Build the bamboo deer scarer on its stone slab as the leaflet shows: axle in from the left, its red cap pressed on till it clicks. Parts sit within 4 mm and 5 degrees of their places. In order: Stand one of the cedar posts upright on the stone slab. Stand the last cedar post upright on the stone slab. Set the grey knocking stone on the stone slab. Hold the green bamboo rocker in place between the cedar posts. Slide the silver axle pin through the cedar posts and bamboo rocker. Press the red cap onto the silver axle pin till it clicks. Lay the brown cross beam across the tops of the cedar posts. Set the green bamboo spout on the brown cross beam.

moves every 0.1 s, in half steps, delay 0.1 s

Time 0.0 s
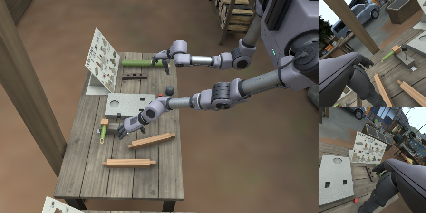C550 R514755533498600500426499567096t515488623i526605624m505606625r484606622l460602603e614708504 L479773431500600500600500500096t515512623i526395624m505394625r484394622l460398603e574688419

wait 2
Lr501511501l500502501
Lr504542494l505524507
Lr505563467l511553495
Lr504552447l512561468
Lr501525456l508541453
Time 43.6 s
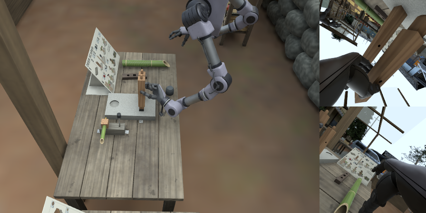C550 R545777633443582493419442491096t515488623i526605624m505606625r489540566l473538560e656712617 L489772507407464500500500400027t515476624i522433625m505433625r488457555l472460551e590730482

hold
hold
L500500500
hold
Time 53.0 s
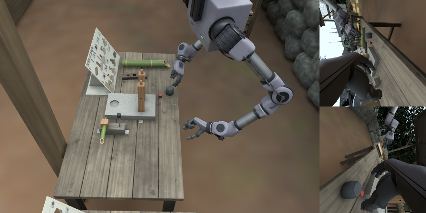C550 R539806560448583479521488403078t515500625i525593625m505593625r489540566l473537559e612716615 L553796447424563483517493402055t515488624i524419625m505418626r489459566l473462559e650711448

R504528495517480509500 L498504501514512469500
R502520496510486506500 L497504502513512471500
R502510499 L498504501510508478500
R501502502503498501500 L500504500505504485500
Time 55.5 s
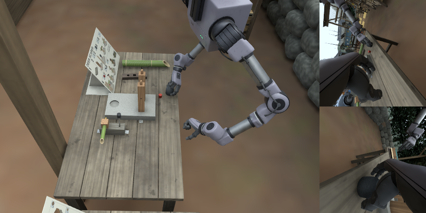C550 R536826557446582480534500406072t515503625i524590625m505589625r489540566l473537559e602729608 L553798448443582497505500400055t515488624i524419625m505418626r489459566l473462559e642711435

R500500500t500504500i500495500m500495500
Rt500504500i500495500m500495500
Rt500504500i500495500m500495500
Rt500504500i500495500m500495500
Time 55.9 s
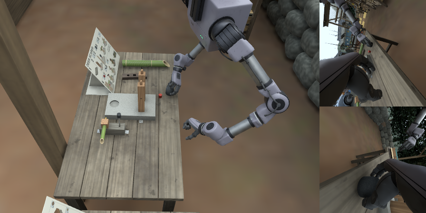C550 R536826557446582481534500406062t515507625i524584625m505584625r489540566l473537559e602729608 L553798449443582497505500400055t515488624i524419625m505418626r489459566l473462559e642711435

Rt500504500i500495500m500495500
Rt500504500i500495500m500495500
Rt500499500i500499500m500498500
Rt501517498i499492499m500493498r500500499l500500499
Rt502535492i499484497m500485495r500500497l500500497
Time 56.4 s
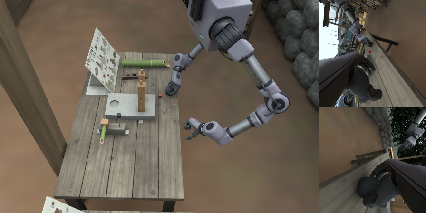C550 R536826557446582481534500406054t515510625i523579626m505578626r489540566l473537559e602729608 L553798449443582497505500400055t515488624i524419625m505418626r489459566l473462559e642711435

Rt504548485i498477495m500478492
R500498500r500500497
R500482500t504547484i498474494m500475492r500500497l500500498
R498464501l500500498
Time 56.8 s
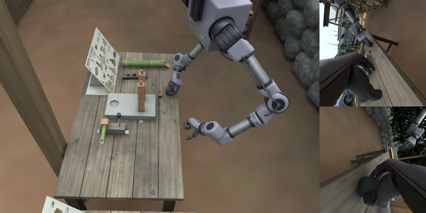C550 R535826557446582481534500406049t515514624i523578625m505578625r489540563l473537557e602729608 L553798449443582497505500400055t515488624i524419625m505418626r489459566l473462559e642711435

R480446509r500500497l500500498
R460436519r500501497l500500498
R431438524
R410448525r500501497l500501498
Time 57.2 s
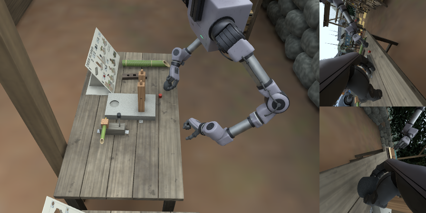C550 R530814560446582481534500406049t515513625i523577625m505577626r488541559l473538554e603726615 L553798449443582497505500400055t515488624i524419625m505418626r489459566l473462559e642711435

R397460518
R396470512
R392476505t505547483r500501499l500501499
R393480500
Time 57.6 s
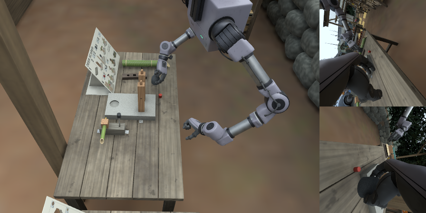C550 R507806564446582480534500406049t515513625i523577625m505577626r488542556l473538552e587730627 L553798449443582497505500400055t515488624i524419625m505418626r489459566l473462559e642711435

R391484492
R390488486
R394492476m500475491r500501500l500501499
R396494468
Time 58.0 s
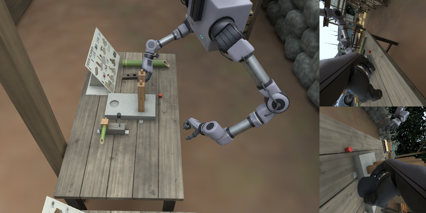C550 R483803562446582480534500406049t515514624i523577626m505577626r488542556l472539552e568737626 L553798449443582497506500400055t515488624i524419625m505418626r489459566l473462559e642711435

R400498456
R404502447
R412508436
R423510427
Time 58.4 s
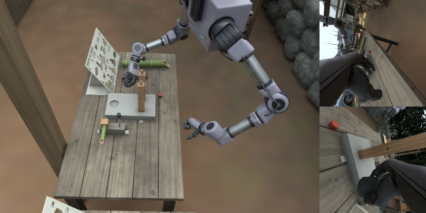C550 R464804553446582480534500406049t515514624i523577626m505577626r488543556l472540551e549745614 L553798449443582497506500400055t515488624i524419625m505418626r489459566l473462559e642711435

R433514417
R445516409
R458518409
R467518412
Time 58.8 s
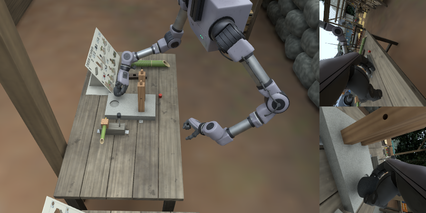C550 R447808533446582480534500406049t515514624i523577626m505577626r488543556l472540551e534747595 L553798449443582496506500400055t515488624i524419625m505418626r489459566l473462559e642711435

R478512434
R486506457
R494504482 L501500502
R500500496
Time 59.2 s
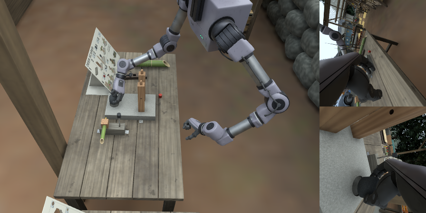C550 R443811520446582481534500406049t515514624i523577626m505577626r488543556l472540551e526746582 L553798449443582497506500400055t515488624i524419625m505418626r489459566l473462559e642711435

hold
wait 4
R499498503
hold
R498498501
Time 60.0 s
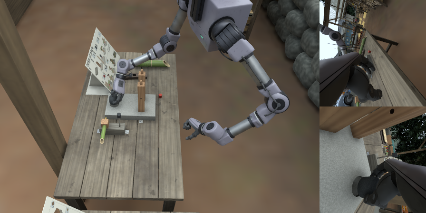C550 R443811520446582481534500406049t515514624i523577626m505577626r488543556l472540551e526746582 L553798449443582497505500400055t515488624i524419625m505418626r489459566l473462559e642711435

hold
hold
R500506500499500498500t506547484
R502514499500500496500
R502518499
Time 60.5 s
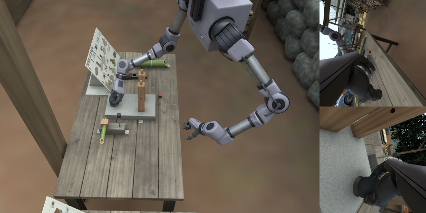C550 R443812520447582480534500406049t515514625i523577626m505577626r488543556l472540551e526746582 L553798449443582497505500400055t515488624i524419625m505418626r489459566l473462559e642711435

R499518498
R500518500
R500516500
R500510500
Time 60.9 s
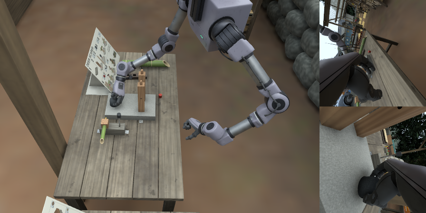C550 R443816520448583480534499406049t516513625i523577626m505577626r488543556l472540551e524745580 L553798449443582497505500400055t515488624i524419625m505418626r489459566l473462559e642711435

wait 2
Rt503537491i499481496m500481494
Rt501513498i500493499m500493498
Rt500499500i500501500m500500501
Rm500501500
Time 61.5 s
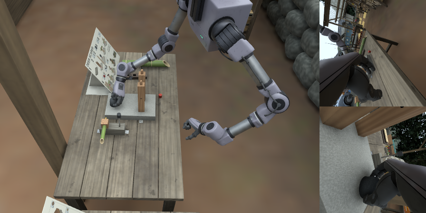C550 R443817520447583481534500406051t516512624i523578626m505578626r488543556l472540551e523745580 L553798449443582497505500400055t515488624i524419625m505418626r489459566l473462559e642711435

Ri500501500
Rt501500500m500501499
Rt501498500i500503500m500503500
Rt500495500i501507500m500506500r500499503l500499502
Rt500493500i501510500m500509500r500498506l500499504
